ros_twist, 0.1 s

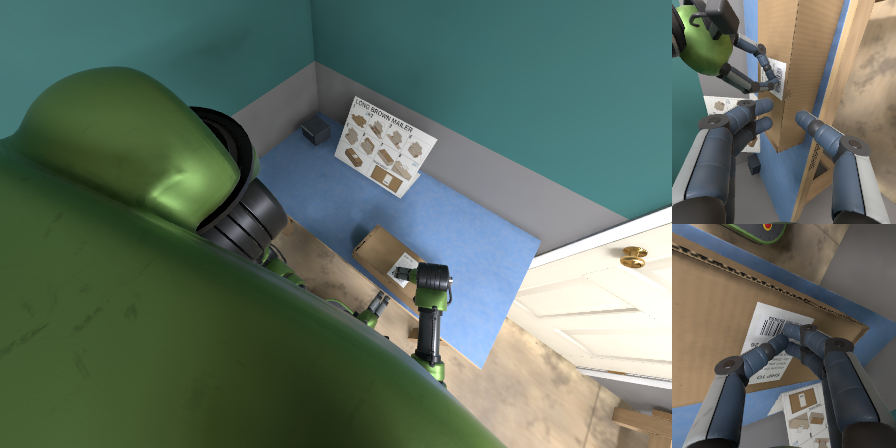R 379 -23 957, 3 47 -88, -45 79 41, 0, tips 0 -3 143, 12 8 147, -12 7 146. L 241 -11 1007, 85 -1 -53, -53 1 -85, 24, tips 0 21 145, 12 -20 147, -12 -20 146. Base. Camera 76 39 1778, 34 28 -90, 64 -77 0

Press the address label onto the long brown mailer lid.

right_twist: {linear: {x: 0.131, y: -0.004, z: 0.003}, angular: {x: 0.00, y: 0.00, z: 0.00}}
right_gripper: {position: 0.000}
right_thumb: {thumb_x: 0.000, thumb_y: 0.074, thumb_z: -0.036}
right_index: {index_x: 0.000, index_y: -0.058, index_z: -0.029}
right_middle: {middle_x: 0.000, middle_y: -0.071, middle_z: -0.029}
left_twist: {linear: {x: 0.003, y: 0.001, z: -0.001}, angular: {x: 0.00, y: 0.00, z: 0.00}}
left_gripper: {position: 0.024}
left_thumb: {thumb_x: 0.000, thumb_y: 0.000, thumb_z: 0.000}
left_index: {index_x: 0.000, index_y: 0.000, index_z: 0.000}
left_middle: {middle_x: 0.000, middle_y: 0.000, middle_z: 0.000}
cmd_vel: {linear: {x: 0.000, y: 0.000}, angular: {z: 0.00}}
